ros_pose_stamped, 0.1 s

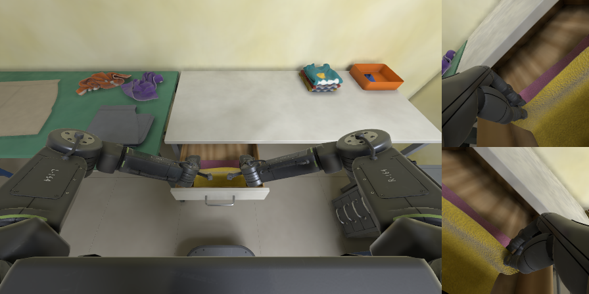R 486 -98 739, 8 -1 -100, 100 0 8, 2, tips 12 29 105, 18 44 106, 2 44 106, -11 38 103, -23 39 92. L 486 104 739, 9 0 -100, -100 0 -9, 1, tips 12 -29 106, 18 -42 105, 3 -45 107, -11 -39 103, -23 -40 92. Base. Head 0 54. Camera 127 0 1409, 58 0 -81, 0 -100 0
right_pose: {position: {x: 0.4864, y: -0.0981, z: 0.7388}, orientation: {x: 0.708, y: 0.705, z: 0.027, w: 0.031}}
right_gripper: {position: 0.0021}
right_thumb: {thumb_x: 0.0124, thumb_y: 0.0291, thumb_z: 0.1050}
right_index: {index_x: 0.0181, index_y: 0.0439, index_z: 0.1057}
right_middle: {middle_x: 0.0023, middle_y: 0.0436, middle_z: 0.1056}
right_ring: {ring_x: -0.0108, ring_y: 0.0380, ring_z: 0.1026}
right_little: {little_x: -0.0233, little_y: 0.0394, little_z: 0.0922}
left_pose: {position: {x: 0.4860, y: 0.1037, z: 0.7386}, orientation: {x: -0.705, y: 0.708, z: -0.030, w: 0.031}}
left_gripper: {position: 0.0013}
left_thumb: {thumb_x: 0.0121, thumb_y: -0.0291, thumb_z: 0.1058}
left_index: {index_x: 0.0184, index_y: -0.0415, index_z: 0.1052}
left_middle: {middle_x: 0.0032, middle_y: -0.0446, middle_z: 0.1068}
left_ring: {ring_x: -0.0111, ring_y: -0.0392, ring_z: 0.1026}
left_little: {little_x: -0.0232, little_y: -0.0399, little_z: 0.0921}
base: {forward: 0.0000, left: 0.0000, turn_left: 0.000}
head: {pan: -0.002, tilt: 0.948}

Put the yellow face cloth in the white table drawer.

right_pose: {position: {x: 0.5023, y: -0.0981, z: 0.7271}, orientation: {x: 0.708, y: 0.705, z: 0.028, w: 0.032}}
right_gripper: {position: 0.0000}
right_thumb: {thumb_x: 0.0152, thumb_y: 0.0510, thumb_z: 0.0964}
right_index: {index_x: 0.0168, index_y: 0.0329, index_z: 0.1008}
right_middle: {middle_x: 0.0033, middle_y: 0.0384, middle_z: 0.1033}
right_ring: {ring_x: -0.0108, ring_y: 0.0379, ring_z: 0.1025}
right_little: {little_x: -0.0229, little_y: 0.0403, little_z: 0.0921}
left_pose: {position: {x: 0.5018, y: 0.1046, z: 0.7269}, orientation: {x: -0.705, y: 0.708, z: -0.029, w: 0.030}}
left_gripper: {position: 0.0000}
left_thumb: {thumb_x: 0.0142, thumb_y: -0.0537, thumb_z: 0.0965}
left_index: {index_x: 0.0166, index_y: -0.0295, index_z: 0.1004}
left_middle: {middle_x: 0.0038, middle_y: -0.0368, middle_z: 0.1029}
left_ring: {ring_x: -0.0104, ring_y: -0.0383, ring_z: 0.1023}
left_little: {little_x: -0.0231, little_y: -0.0398, little_z: 0.0921}
